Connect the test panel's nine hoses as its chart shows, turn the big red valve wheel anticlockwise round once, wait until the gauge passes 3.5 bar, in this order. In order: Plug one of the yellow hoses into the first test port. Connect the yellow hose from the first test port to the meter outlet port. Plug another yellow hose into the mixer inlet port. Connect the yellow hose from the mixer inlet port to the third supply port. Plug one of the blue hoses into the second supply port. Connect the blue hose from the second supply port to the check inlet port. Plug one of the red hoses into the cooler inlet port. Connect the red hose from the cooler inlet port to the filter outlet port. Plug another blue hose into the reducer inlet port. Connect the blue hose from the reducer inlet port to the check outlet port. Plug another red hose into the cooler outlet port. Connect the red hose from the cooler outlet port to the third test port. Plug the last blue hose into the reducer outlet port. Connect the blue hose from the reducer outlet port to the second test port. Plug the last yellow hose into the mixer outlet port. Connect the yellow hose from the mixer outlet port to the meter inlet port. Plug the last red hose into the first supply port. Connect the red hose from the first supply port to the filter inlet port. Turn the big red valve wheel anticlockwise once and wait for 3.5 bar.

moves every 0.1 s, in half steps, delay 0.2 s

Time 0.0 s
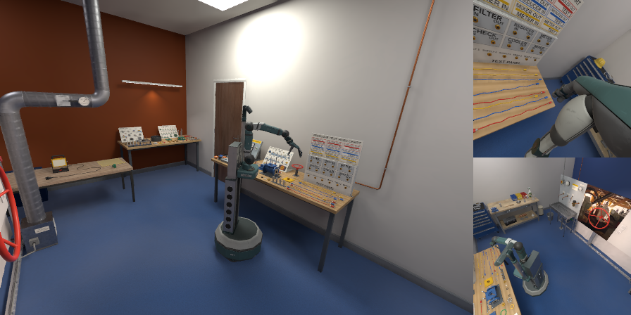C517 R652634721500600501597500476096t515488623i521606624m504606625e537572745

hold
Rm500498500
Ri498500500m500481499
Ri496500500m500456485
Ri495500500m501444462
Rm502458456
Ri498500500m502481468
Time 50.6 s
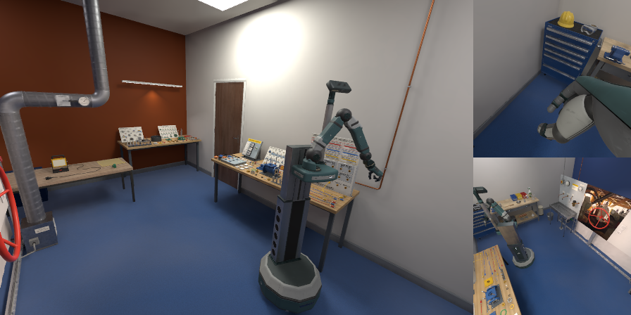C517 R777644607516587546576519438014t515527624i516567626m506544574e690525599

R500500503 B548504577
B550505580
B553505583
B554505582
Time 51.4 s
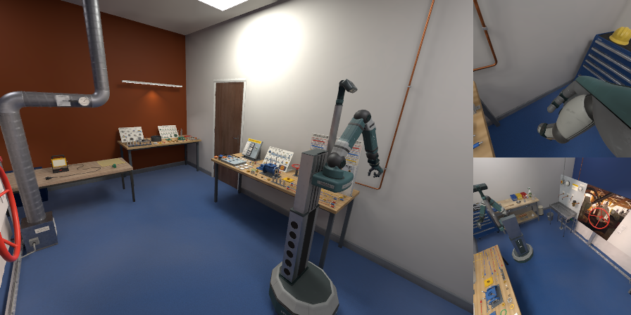C517 R789644630494587548596519478014t515527624i516567626m506544574e714525585

B555505578
B553505577
B551505574
B549505570
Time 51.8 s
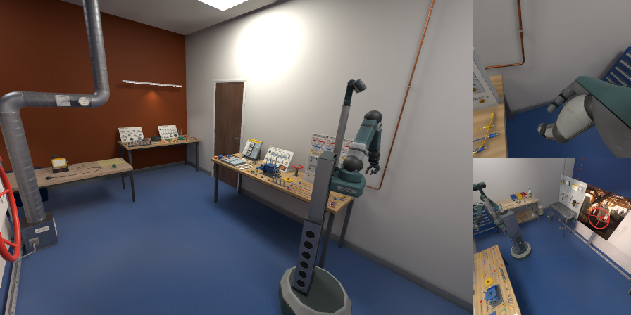C517 R791644643482587545598519503014t515527624i516567626m506544574e730525581

B546504565
B543504561
B540503557
B536503550
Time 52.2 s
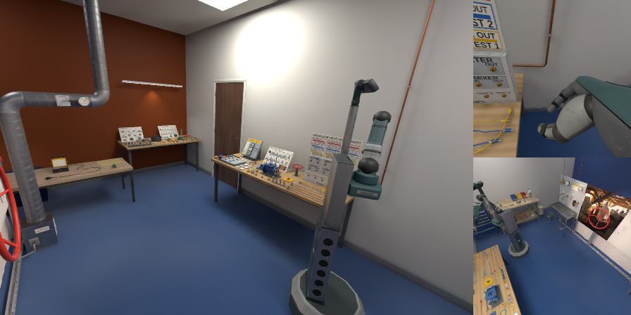C517 R790644656472587540595519524014t515527624i516567626m506544574e745525581

R500500500 B531503544
B527502537
B522502528
B517502522
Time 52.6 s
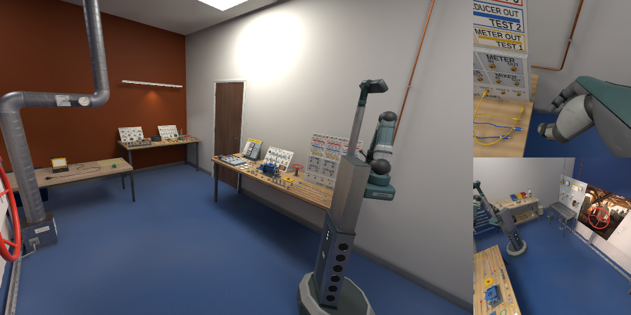C517 R787645666465587534589519542014t515527624i516567626m506544574e757525584

B512502516
R500500497 B507501508
hold
R500498500
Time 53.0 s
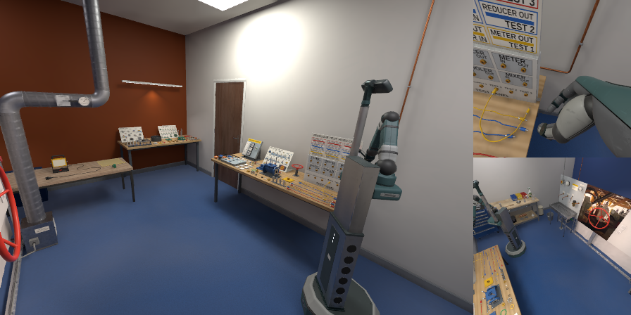C517 R786645669463587532586519547014t515527624i516567626m506544574e761525585

hold
hold
hold
hold
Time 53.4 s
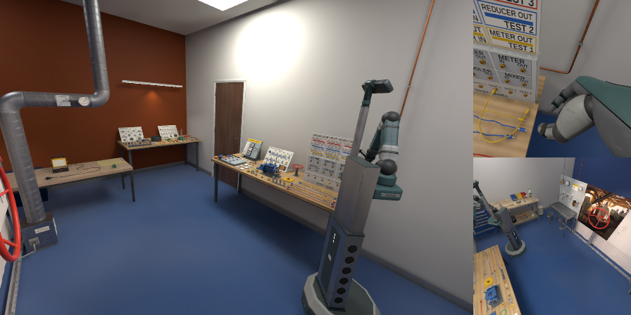C517 R787644669464587532586519547014t515527624i516567626m506544574e761525585

hold
hold
hold
R500502500
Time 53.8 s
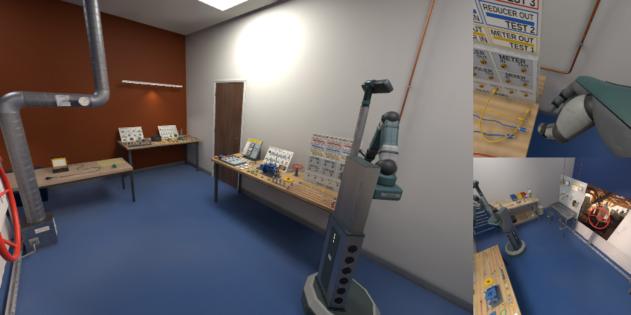C517 R786644669463587532586519548014t515527624i516567626m506544574e761525585

R500510506499494496500
R500522511497486492500
R500536517497478486500
R500548525497472480500
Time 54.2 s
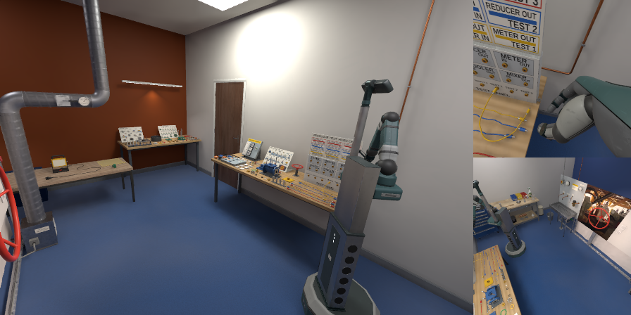C517 R786646670464588530585517550014t515527624i516567626m506544574e762526586

R499564533495464476500
R498574537494458472500
R499580538494454469500
R499584538494452466500
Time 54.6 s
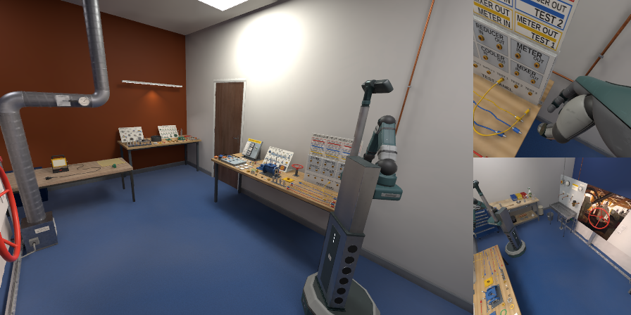C517 R787658675473594519572507569014t515527624i516567626m506544574e765533596

R498584540494452466500
R496584538495454465500
R496584538497454466500
R496582538495454465500
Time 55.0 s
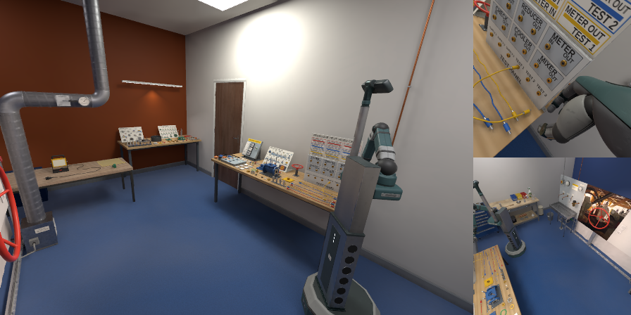C517 R787677684493599507543497590014t515527624i516567626m506544574e768547611

R496584538495454465500
R495584537495454465500
R496584535497456463500
R496586535497456463500
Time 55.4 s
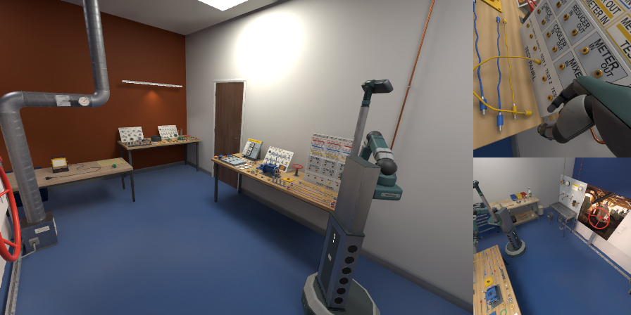C517 R787698693521598505504494600014t515527624i516567626m506544574e768568624

R496588533497458466500
R496588530497464469500
R498580520498476479500
R497568509501490490500
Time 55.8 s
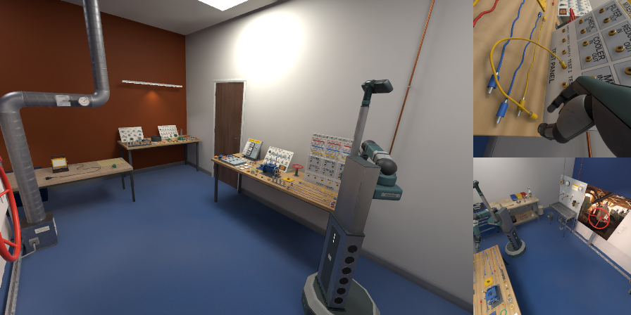C517 R788714700540591510476500597014t515527624i516567626m506544574e767583629

R497550503
R497532500
R499514499500500500500
hold
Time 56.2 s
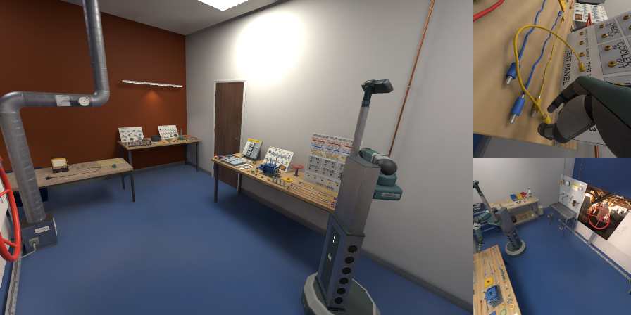C517 R788728702546588514468502595014t515527624i516567626m506544574e767599631

hold
R501500504503496494500
R504500510505490489500
R509502514507488484500
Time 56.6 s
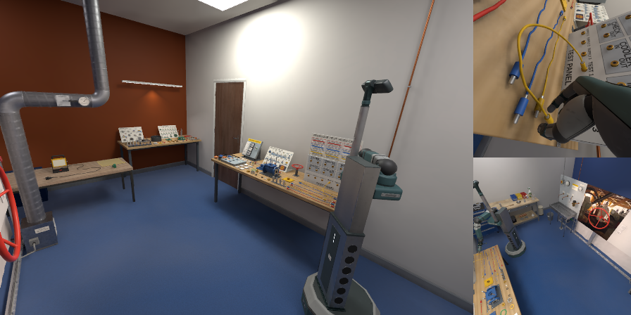C517 R788729702546588514468502595014t515527624i516567626m506544574e767601631

R512502517508486483500
R516504521508486480500
R520508525507488481500
R523516531505494489500
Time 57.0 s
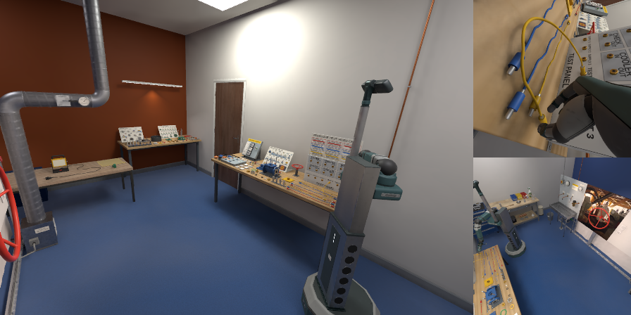C517 R791729706556579525458502591014t515527624i516567626m506544574e767605631

R522522529
R516526521
R507526513
R501520504
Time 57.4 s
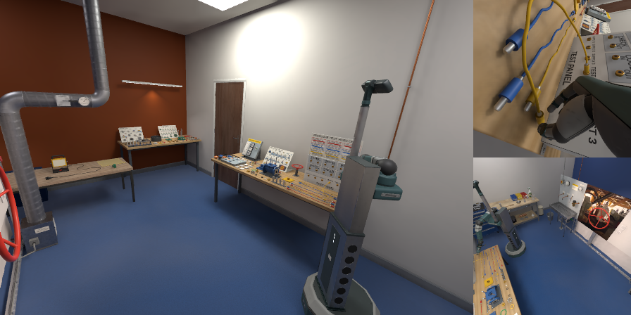C517 R795733712559576528456502590014t515527624i516567626m506544574e768613630

R500514500
hold
R500502500500500500500
R500500500
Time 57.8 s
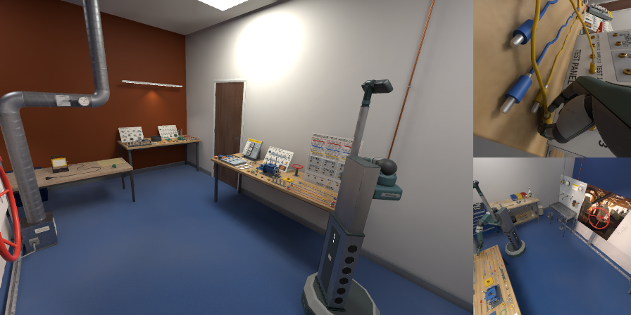C517 R796737713559576528456502590014t515527624i516567626m506544574e768619629

hold
Rt500504500i500496500
R499500501
R499500504i500496500
Rt500503500i500495500
Rt500503500i500496500
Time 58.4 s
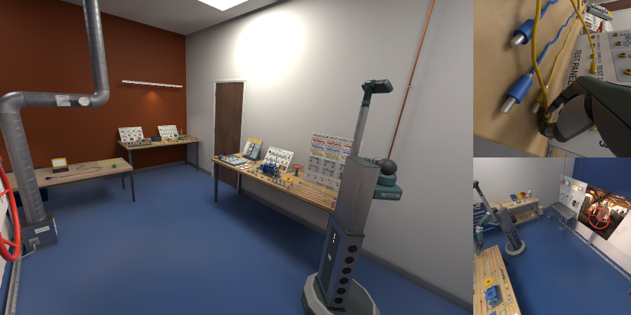C517 R796737713559576528456502590010t515529624i516565626m506544574e768620629

Rt500503500i500495500
Rt500499500i501494500
Rt500503499i501495498
R500498500t501511497i502488496m500500497
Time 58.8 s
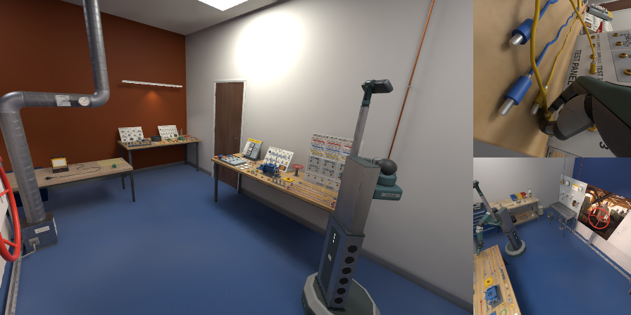C517 R796737714559576528456502590006t515532624i515561626m506544574e768620629

R500496500t502520494i503483493
R500490500t501517494i502486494m500500497
R501478499t501510497i501491497m500500497
R501468499t501507498i501493498m500500497
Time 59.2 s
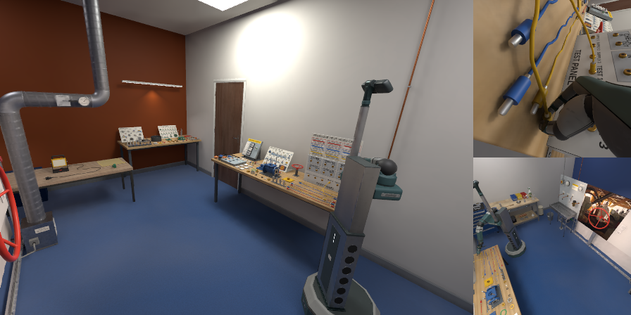C517 R796737714559576528456502590004t515533624i516558625m506544572e768619629

R500464500m500500497
R500464500m500500497
R500476500t500507498i501492497m500500497
hold
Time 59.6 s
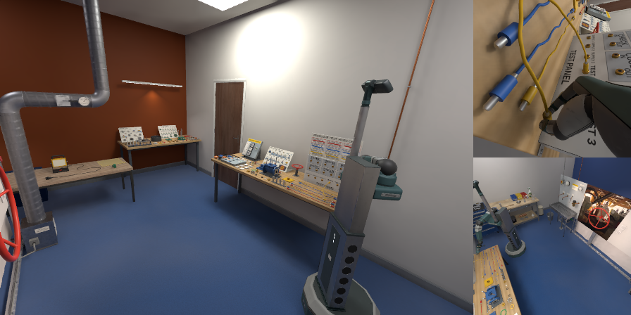C517 R796731714559576528456502590004t516533624i516560626m506544569e768613630

Rm500500497
hold
hold
R499486499499498499500m500501498
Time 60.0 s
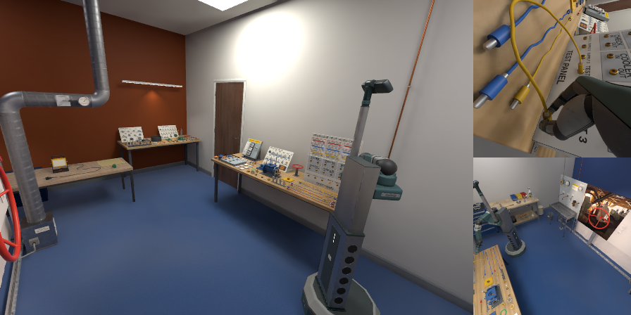C517 R796728714559576528456502590004t516533624i516559625m506544566e768610630

R496470499494496497500
R492450500491492494500
R489434500489490492500
R486416500486486492500t500508498i501491497
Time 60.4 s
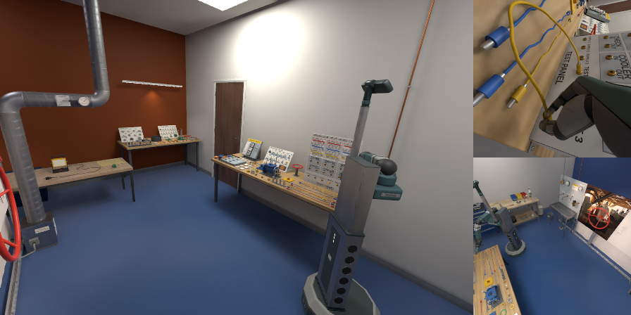C517 R795725714560576527454504589004t516533624i516559625m506545563e768606631

R484402499483484489500t501510497i502489496
R483392497480482489500t501512496i502487495
R483390497480480489500t501514495i502486495
R483388497480480489500t501516494i503484494
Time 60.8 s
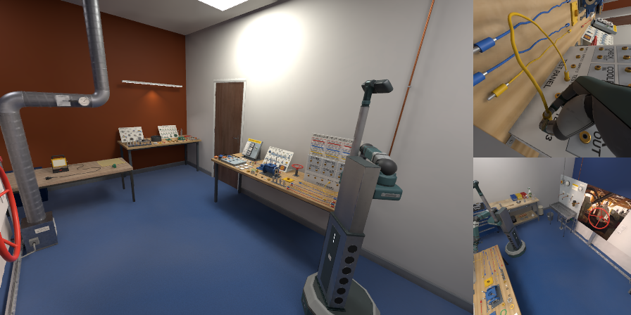C517 R792707714562574526446516583004t516533624i516559625m506545563e766588630

R484390499481480490500t501517494i503482493
R487396502481482490500
R492406506483482492500
R509440517489490495500
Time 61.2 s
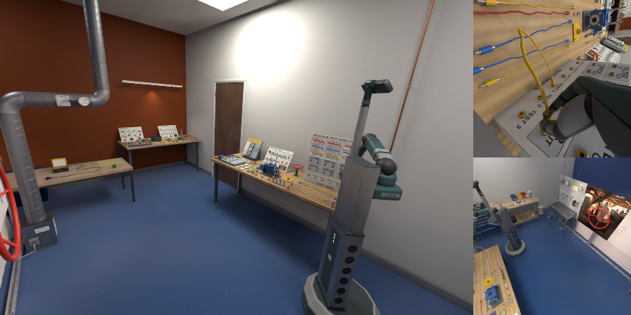C517 R788683713565572526437532571003t516534623i516559625m506545563e762567625

R526476528493496496500
R529498525496500499500
R520504517
R507502507t501514496i503485495
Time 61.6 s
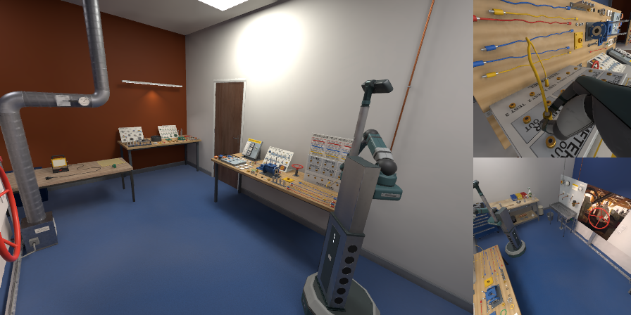C517 R790670716566571525433541562003t516534623i516559625m506545563e762562622

R501500501t500508498i501491497m500500499
Rt500506499i501492498
Rt500506498
hold
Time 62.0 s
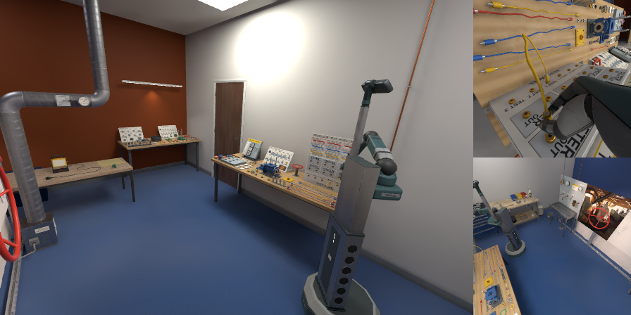C517 R792670719566571524433541562004t516534624i516559625m506545563e763564623

hold
hold
hold
hold
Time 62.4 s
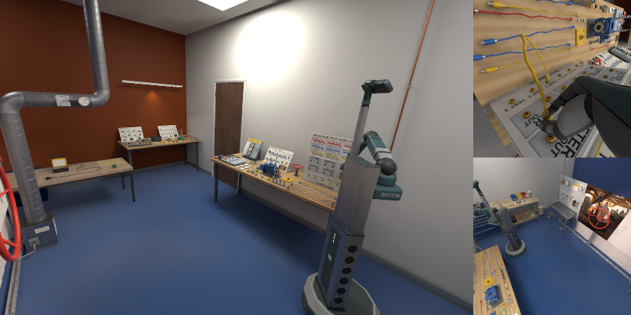C517 R792670719566571524433541562004t516533624i516559626m506545562e763564623

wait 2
R501498501
R504500504499498499500
R509500506
R509500506499498499500
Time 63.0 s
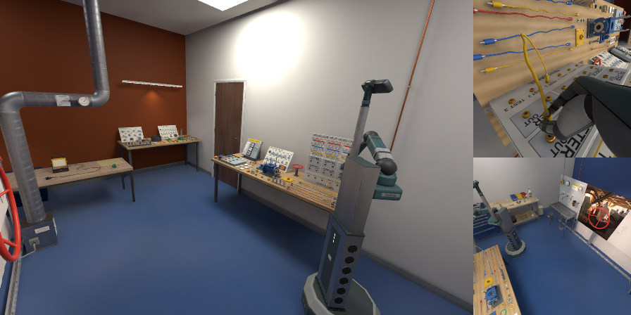C517 R793670719566571524433541562004t516533624i516559626m506545562e763564624

R509498506499498499500
R510498507
R509500508
R507500507
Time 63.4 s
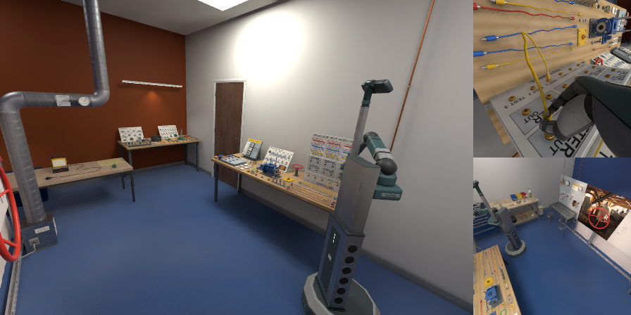C517 R795670721567570524433543560004t516533624i516559626m506545562e764566624

R507500504499500499500
R507498504
R504500504
hold
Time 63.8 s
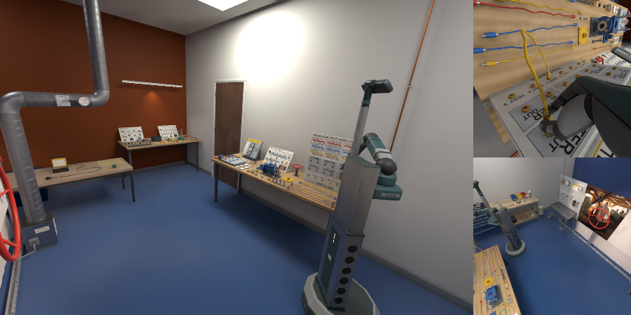C517 R796670722567570524433544560004t516533624i516559626m506545562e764568625

hold
R500498500
hold
hold
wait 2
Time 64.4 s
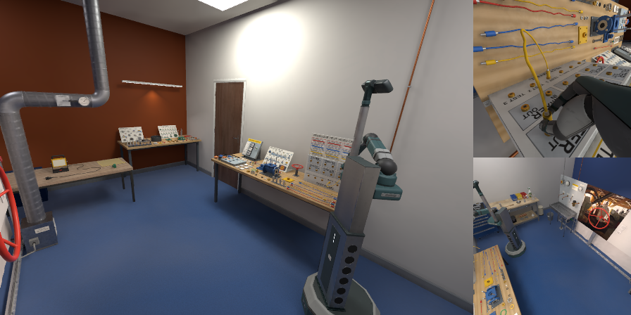C517 R797670723567570524433544560004t516533624i516559626m506545562e765569625

R501498499t501509498i502490497m500500501
R503498500t501512497i502487496
R504498501i502487495
R504498504t500513496i502485495
R504498504
R506500503t501515495i503484494
